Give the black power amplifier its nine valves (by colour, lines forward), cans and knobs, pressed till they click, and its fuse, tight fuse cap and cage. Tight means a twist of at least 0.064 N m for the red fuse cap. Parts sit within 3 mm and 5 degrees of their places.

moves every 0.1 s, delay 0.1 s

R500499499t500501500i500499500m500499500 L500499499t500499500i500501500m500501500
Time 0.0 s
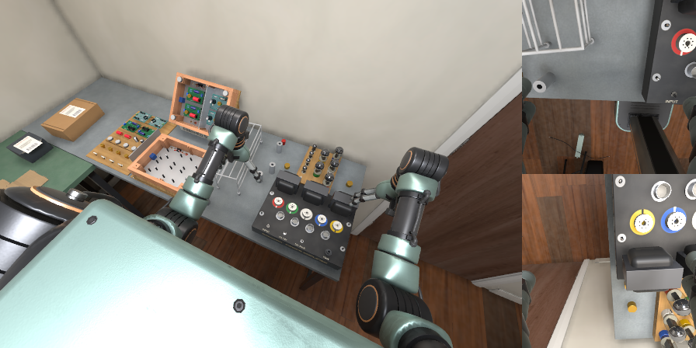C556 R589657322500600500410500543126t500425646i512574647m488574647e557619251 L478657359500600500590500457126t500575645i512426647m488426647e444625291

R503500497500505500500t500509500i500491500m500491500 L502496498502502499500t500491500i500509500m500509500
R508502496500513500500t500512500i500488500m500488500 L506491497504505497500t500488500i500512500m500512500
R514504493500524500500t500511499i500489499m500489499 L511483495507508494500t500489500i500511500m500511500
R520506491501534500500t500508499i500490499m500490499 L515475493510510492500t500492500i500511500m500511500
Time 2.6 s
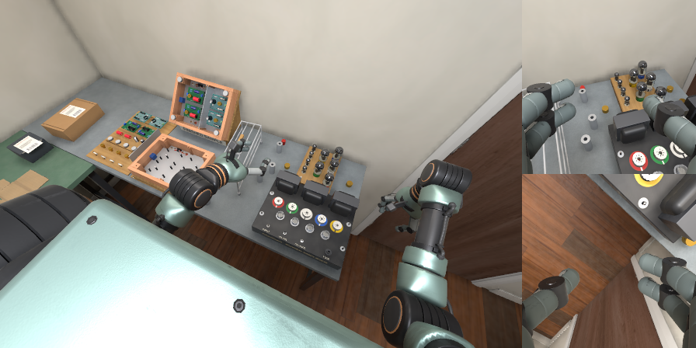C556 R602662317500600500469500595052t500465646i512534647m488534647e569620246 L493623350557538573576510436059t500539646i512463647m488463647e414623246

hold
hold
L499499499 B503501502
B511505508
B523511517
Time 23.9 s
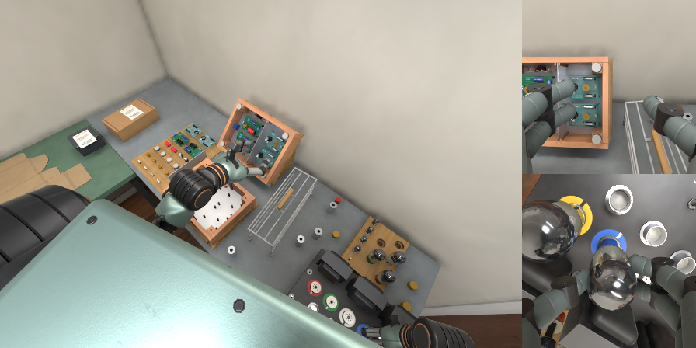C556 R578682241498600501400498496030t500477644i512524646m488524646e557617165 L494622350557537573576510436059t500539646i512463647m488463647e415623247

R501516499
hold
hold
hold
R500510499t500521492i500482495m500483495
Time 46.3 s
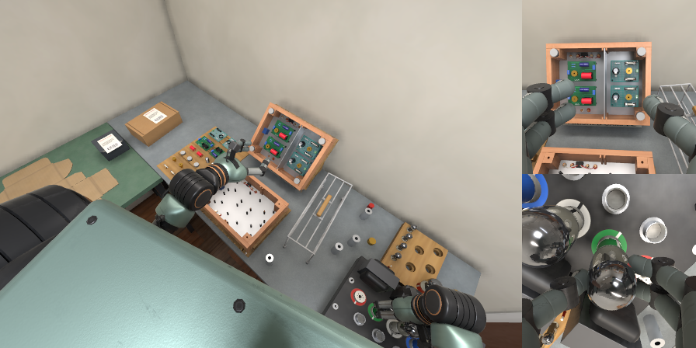C556 R591683255499600501400499504030t500477644i512523645m488524646e567624180 L494622351557537573576510436059t500539646i512463647m488463647e415623248

R500505499t500499500i500499500m500499500
R501502500t500499500i500501500m500501500
R501500500t500498500i500502500m500502500
R500498500t500498500i500503500m500503500
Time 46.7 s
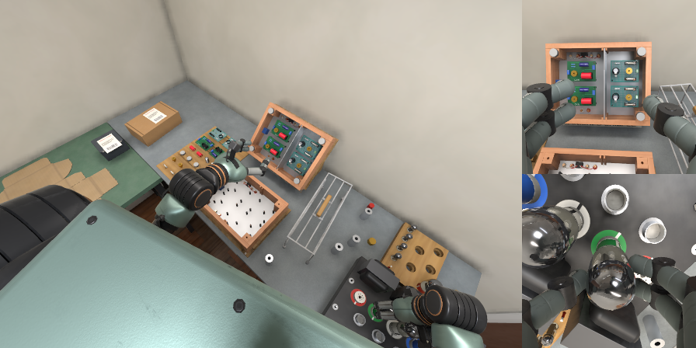C556 R590682255498600500400498504034t500474644i512525646m488525646e566624179 L494622350557538573576510436059t500539646i512463647m488463647e414623247

Rt500497500i500503500m500503500
hold
R500497499i500502500m500502500
R500491499t500498501i500502500m500502500
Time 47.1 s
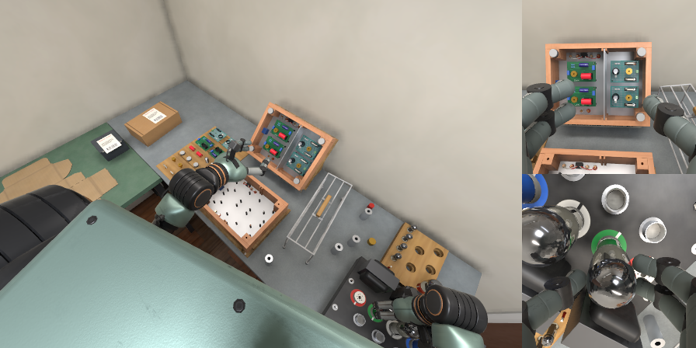C556 R590682255498600500400498504040t500471644i512528646m488529646e566624179 L493622350557538573576510436059t500539646i512463647m488463647e414623247

R500483499500500499500t500497501
R500477499t500497501i500502500
R501474500500501498500i500502501m500501501
R506478502500505499500
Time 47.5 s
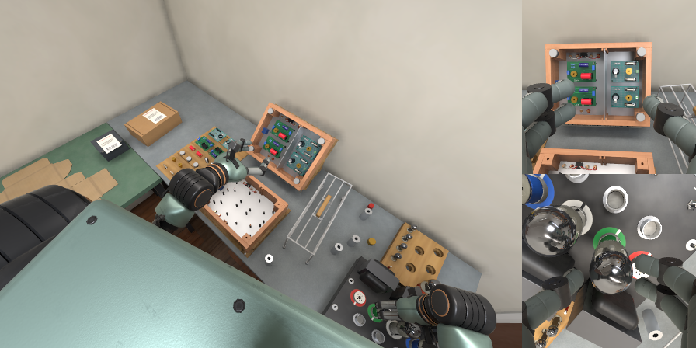C556 R590676254499600500400499504044t500469645i512530646m488530646e568623178 L493622350557538573576510436059t500539646i512463647m488463647e414623247

R514485506500511500500t500497500i500503500m500503500
R525493510500518501500i500502500
R534499513500523501500i500502500
R543506515500529500500
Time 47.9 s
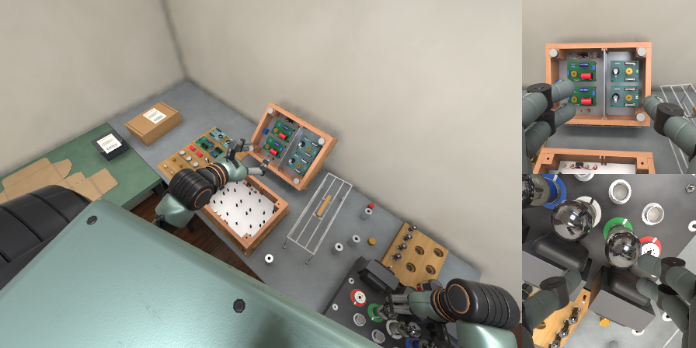C556 R596669257499600500402499519049t500466645i512533646m488533646e578621180 L494622350557538573576510436059t500539646i512463647m488463647e415623247

R550512518500534499500
R552516518500536499500
R553517518500536500500
R548517516500533500500
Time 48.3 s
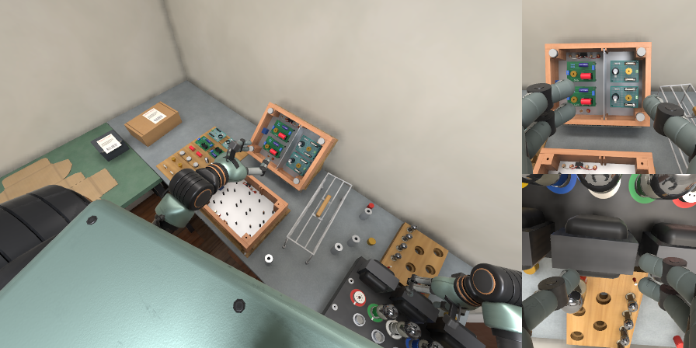C556 R615674264500600500421500561051t500466645i512534646m488534646e590619189 L493622350557538573576510436059t500539646i512463647m488463647e414623247

R543516515500529499500
R533514511500523499500
R526512509501518499500
R517510506501513499500
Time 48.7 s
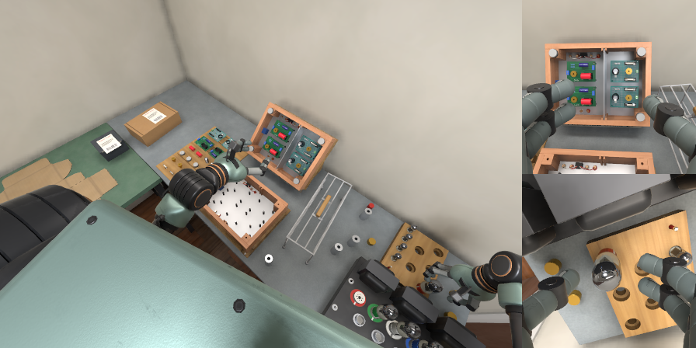C556 R633681270499600500452500588051t500466645i512534646m488534646e595618201 L493622350557538573576510436059t500539646i512463647m488463647e414623247

R511508503500508499500
R505504501500504499500
hold
hold
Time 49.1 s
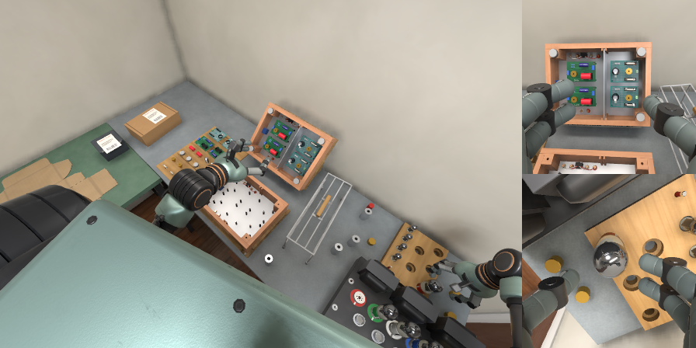C556 R639685272500600500465500594051t500466645i512534646m488534646e596618206 L493622350557538573576510436059t500539646i512463647m488463647e414623246

hold
R499504499
R499510499500499500500
R499517499
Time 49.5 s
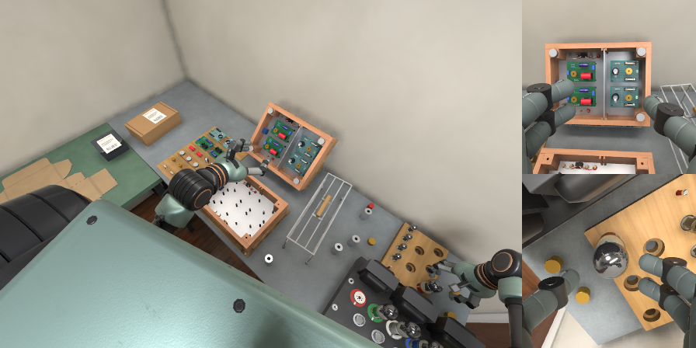C556 R639686272500600500465500594051t500466645i512534646m488534646e596618206 L493622350557538573576510436059t500539646i512463647m488463647e414623247

R499520499
R499520500
R499515500t500504500i500496500m500496500
R499511499i500495500m500495500
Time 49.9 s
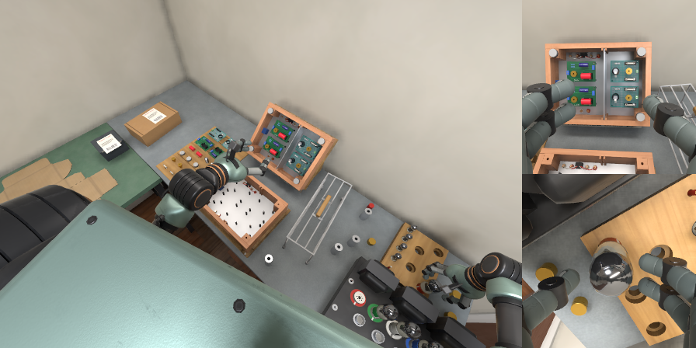C556 R639694272500600500464500593051t500466645i512534646m488534646e594620208 L493622350557538573576510436059t500539646i512463647m488463647e414623247

R500506499t500504500i500495500
Rt500504500i500495500m500495500
Rt500504500i500495500m500495500
Rt500504500i500495500
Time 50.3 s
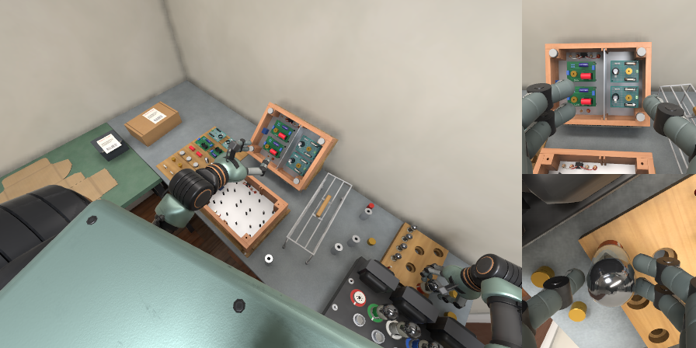C556 R639697272500600500464500593040t500471645i512528647m488528646e593620210 L493622350557538573576510436059t500539646i512463647m488463647e414623247

Rt500504500i500495500m500496500
Rt500499500i500495500m500495500
Rt500506499i500495499m500495499
Rt500523492i500483494m500484495
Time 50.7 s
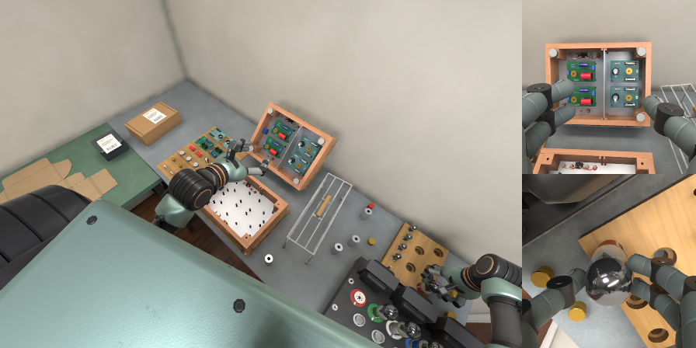C556 R639697272500600500464500593035t500472645i512524647m488524647e593620210 L493622350557538573576510436059t500539646i512463647m488463647e414623246

Rt500538481i500473488m500474489
Rt500540477i500469485m500470486
Rt500540478i500467485m500468486
Rt500539479
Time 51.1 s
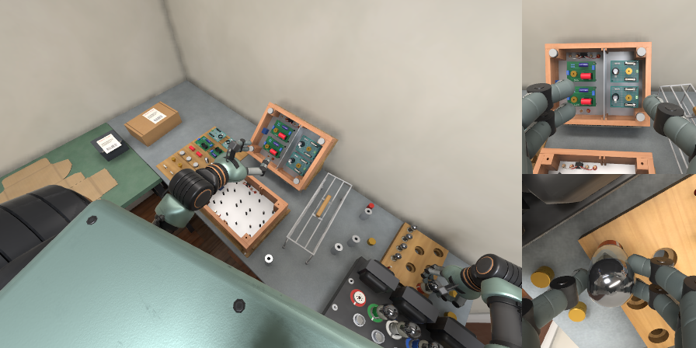C556 R639697272500600500464500593030t500476644i512523646m488523646e593620210 L493622350557538573576510436059t500539646i512463647m488463647e414623246

hold
R499497499
R499490499
R499480499
R498470499500499499500
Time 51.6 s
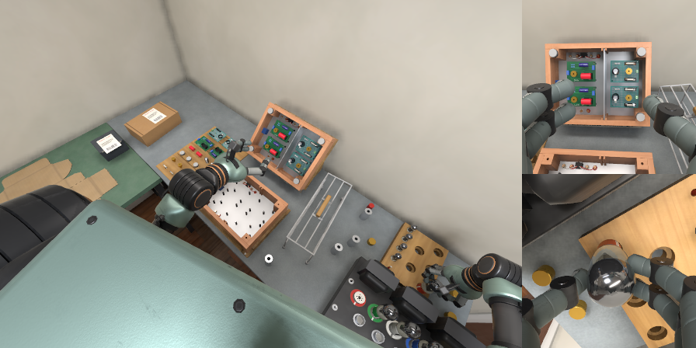C556 R639694272500600500464500593030t500476644i512523646m488523646e593620209 L493622350557538573576510436059t500539646i512463647m488463647e414623246

R494462500500497499500
R484455503501491500500
R475451504501485500500
R465449504501480500500
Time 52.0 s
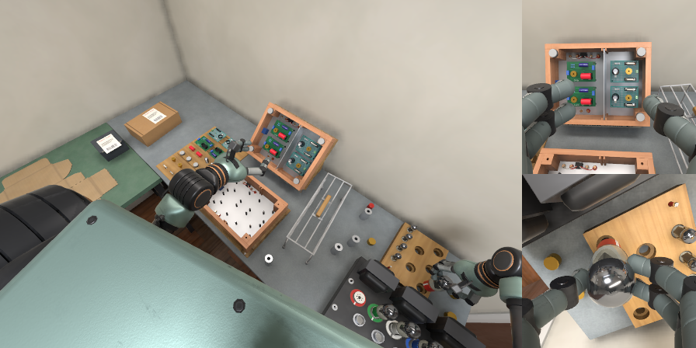C556 R635679273501600501457499590030t500476644i512523646m488523646e596618204 L493622350557538573576510436059t500539646i512463647m488463647e414623247

R459450502501476500500
R453458499502475501500
R449466495502474501500
R445479489502473502500
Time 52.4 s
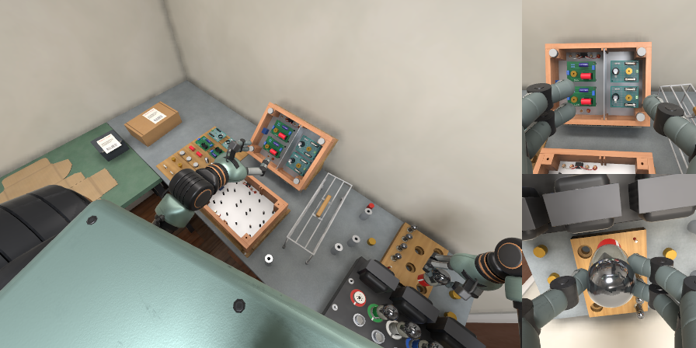C556 R618660274500600504429498571030t500476644i512523646m488523646e595618198 L493622350557538573576510436059t500539646i512463647m488463647e414623246

R441489485502472503500
R442501483502473502500
R447511485502474501500
R455522489500476500500
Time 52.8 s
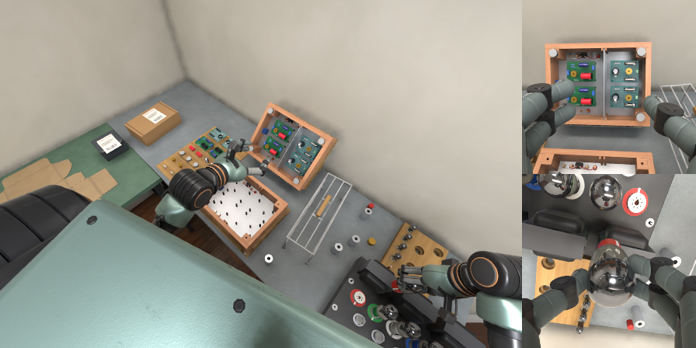C556 R594657268497600506408494538030t500476644i512523646m488523646e583623191 L493622350557538573576510436059t500539646i512463647m488463647e414623247

R463528492498479499500
R472531495497483499500
R480530497497486499500
R488525498497490499500
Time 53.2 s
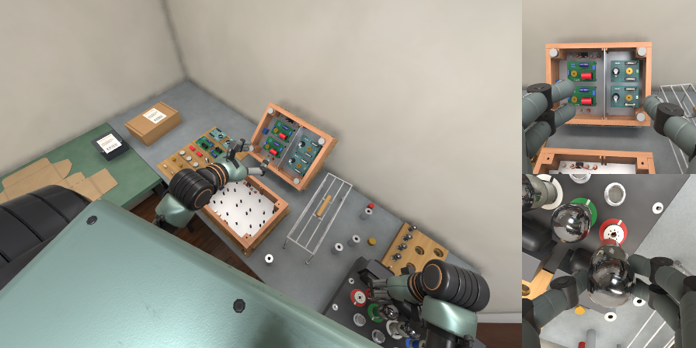C556 R581669265496600503401496511030t500476644i512523646m488523646e556629192 L494622350557538573576510436059t500539646i512463647m488463647e415623247

R494518498498494499500
R499509499
hold
hold
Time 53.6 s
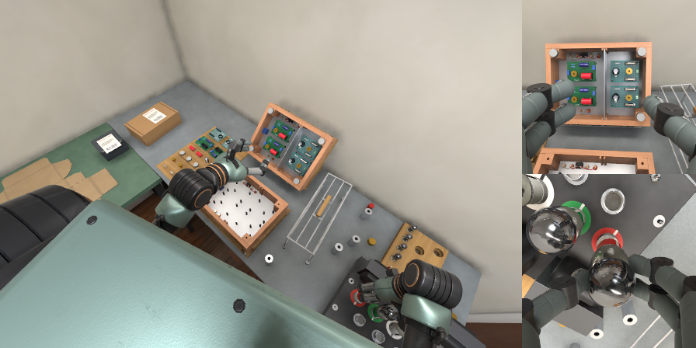C556 R578676265497600500400497504030t500476644i512523646m488523646e547629194 L493622350557538573576510436059t500539646i512463647m488463647e414623247

hold
R500501500500501499500
R499503500500502498500
R499504500
R499505499
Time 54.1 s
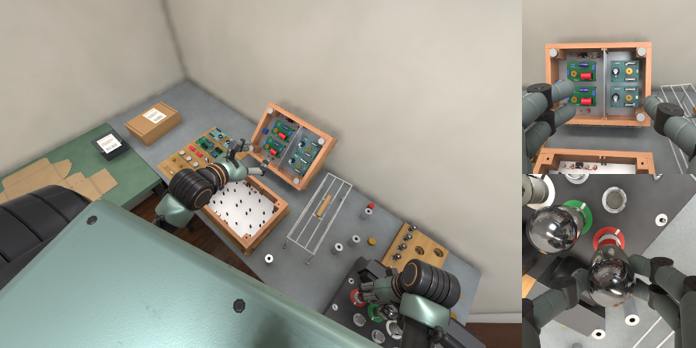C556 R578676265498600500400498505030t500476644i512523646m488523646e545629194 L493622350557538573576510436059t500539646i512463647m488463647e414623247

R500505499
R500506499
R500507500
R500509499
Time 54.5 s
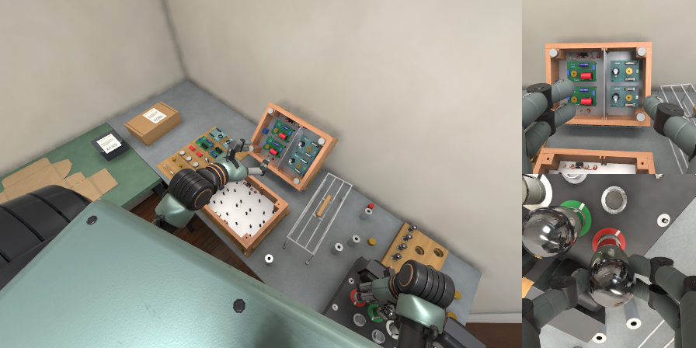C556 R578679265499600500400499506030t500476644i512523646m488523646e545629194 L494622350557538573576510436059t500539646i512463647m488463647e414623247

R500510499
R500511499
R500512499
R500514498
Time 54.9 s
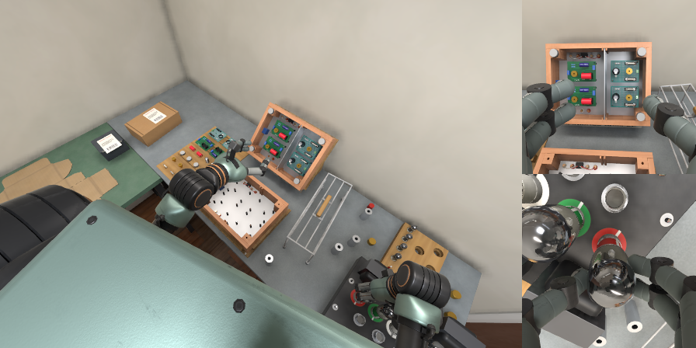C556 R579681266499600500400499506030t500476644i512523646m488523646e545629194 L494622350557537573576510436059t500539646i512463647m488463647e415623247

R500514498
R500515498
R500515499
hold
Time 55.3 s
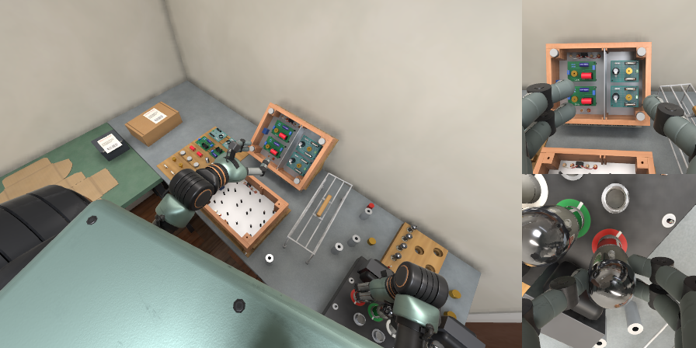C556 R579682266499600501400499505030t500476644i512523646m488523646e546629194 L494622351557537573576510436059t500539646i512463647m488463647e415623248

R500515499
hold
R500514499t500530486i500475491m500475491
R500510499t500511497i500491498m500491498
R500505499t500499500i500501500m500501500
R500502499t500498500i500502500m500502500
R500499499t500498500i500503500m500503500
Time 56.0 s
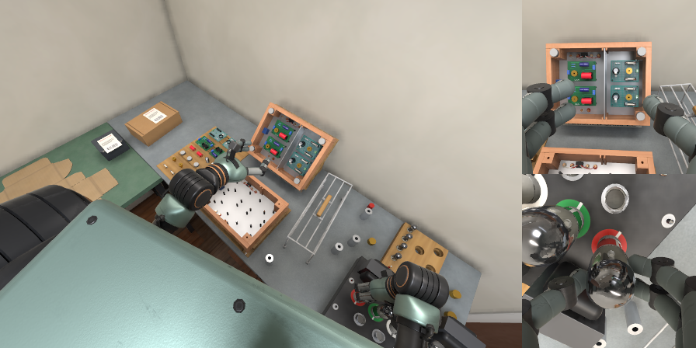C556 R579682266499600501400499506033t500474644i512524646m488524646e546629194 L494622350557537573576510436059t500539646i512463647m488463647e415623247

R500497499t500497500i500503500m500503500
Rt500495501i500506501m500505501
hold
R500497499i500503500
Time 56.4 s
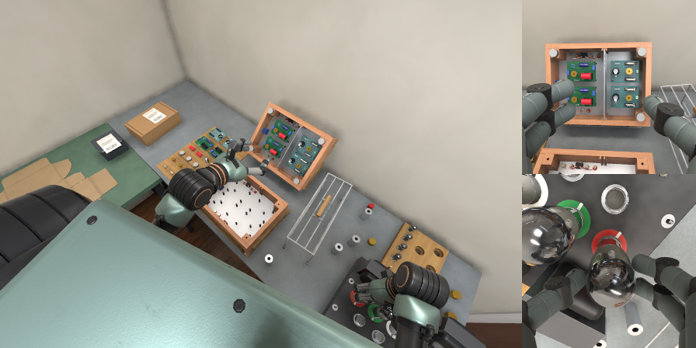C556 R578682265499600500400499506040t500471644i512528646m488528646e545629193 L493622350557538573576510436059t500539646i512463647m488463647e414623247

R500491500500500499500i500501500
R500483500
R499476499
R501474500500500499500
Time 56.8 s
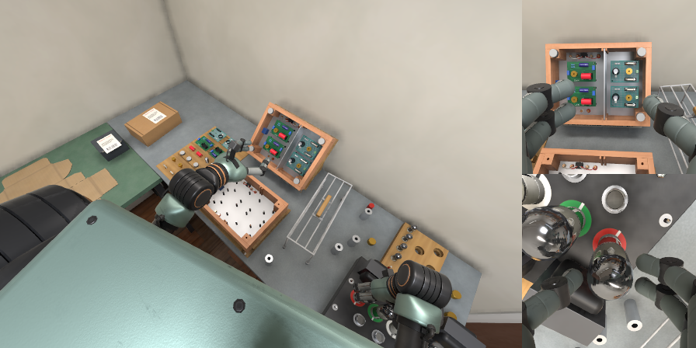C556 R578678265499600500400499506046t500468645i512531647m488531647e544629194 L493622350557538573576510436059t500539646i512463647m488463647e414623247

R506480505500503499500
R512488512500506500500t500503501i500496500m500495500
R522497520500510501500t500504501i500495500
R531503527501512500500t500505500i500495500m500494500
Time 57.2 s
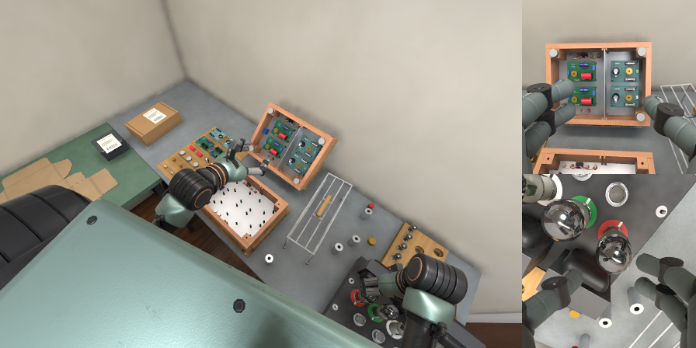C556 R581670267500600500400500510045t500469645i512531647m488530647e547630198 L494622350557538573576510436059t500539646i512463647m488463647e415623247

R536508529501514500500t500502500i500499500m500499500
R538512530501514500500t500511497i500492498m500492498
R534512525501512499500t500502500i500497500m500499500
R528510520501510499500t500509497i500493498m500492498
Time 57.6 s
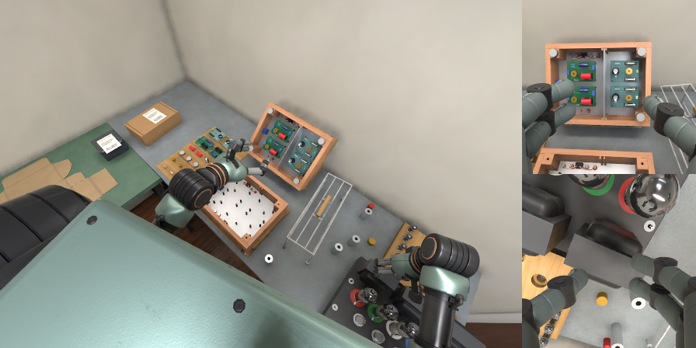C556 R592672278500600501403500526036t500473646i512527647m488525647e563630207 L493622350557538573576510436059t500539646i512463647m488463647e414623247

R520507514501508499500t500497501i500501501m500502501
R513505509501505499500
R507502504
hold
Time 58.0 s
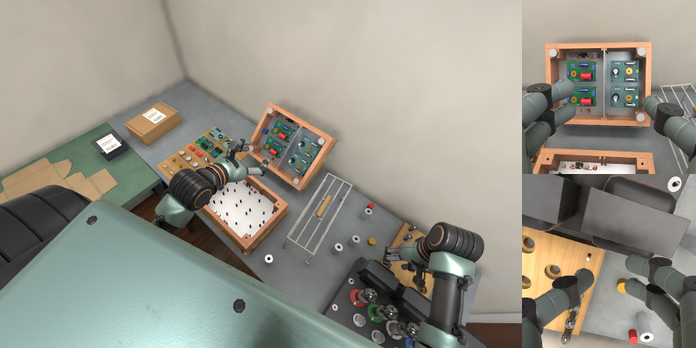C556 R604677286501600501408500539028t500477645i512523646m488522647e570629213 L493622350557538573576510436059t500539646i512463647m488463647e414623246

hold
hold
hold
B501500500
B509497500
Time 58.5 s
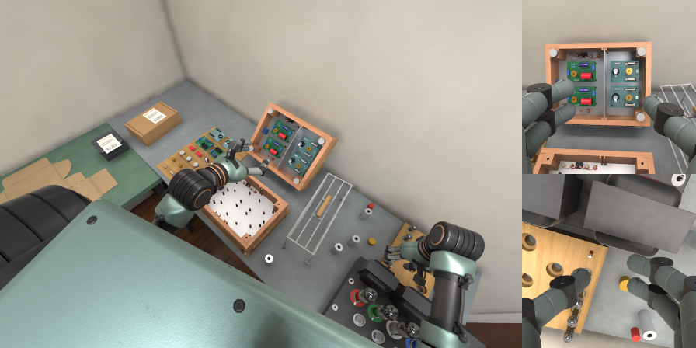C556 R604677287502600502408501539031t500475645i512523647m488524647e571629214 L493622350557538573576510436059t500539646i512463647m488463647e414623246

B524492500
B539488500
B547485500
B546485500
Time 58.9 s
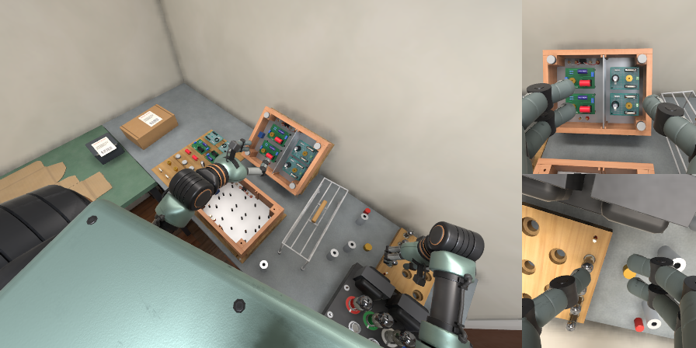C556 R605676288502600502408501539031t500475645i512524647m488524647e571629215 L494622351557537573576510436059t500539646i512463647m488463647e415623247

B539487500
B523493500
hold
hold
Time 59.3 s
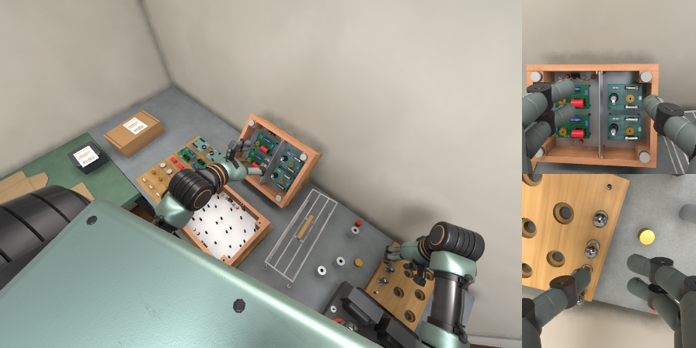C557 R602678285501600501408500539031t500475645i512524647m488524647e567629210 L492623348556539573576510436059t500539646i512463647m488463647e410622242

hold
hold
hold
hold
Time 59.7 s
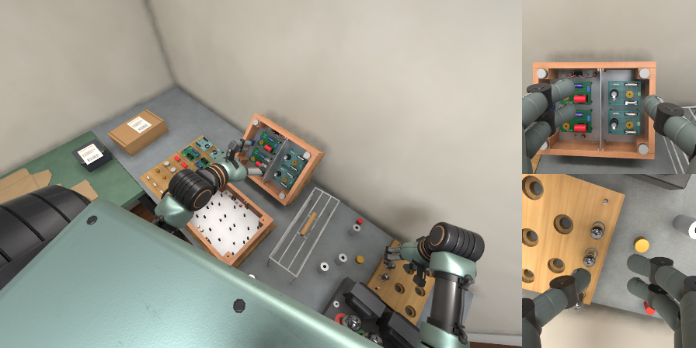C556 R605677287502600502408501539031t500475645i512524647m488524647e572629215 L494622351557537573576510436059t500539646i512463647m488463647e416623248

hold
hold
hold
hold
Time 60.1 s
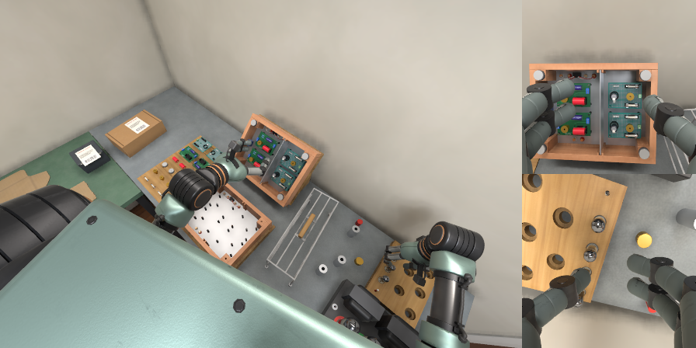C556 R604677286501600502408501539031t500475645i512524647m488524647e570629213 L493622350557538573576510436059t500539646i512463647m488463647e414623246

R506503504500502500500
R516508512500505501500
R527513520500509501500
R533517523500512500500
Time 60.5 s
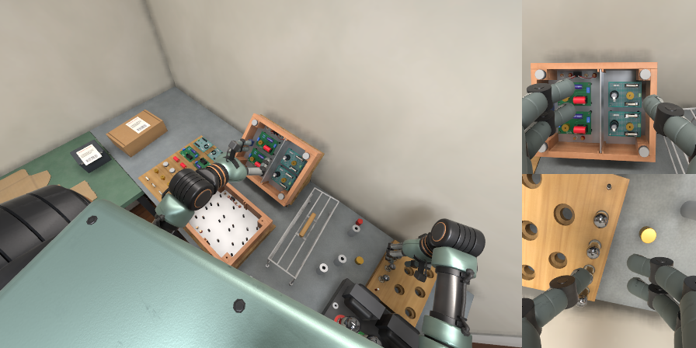C556 R609679290501600501410500544031t500475645i512524647m488524647e573628217 L494622350557538573576510436059t500539646i512463647m488463647e414623247

R538520526502514498500 L500499499
R540520527504514497500
R535518524505513496500
R527515519506510495500
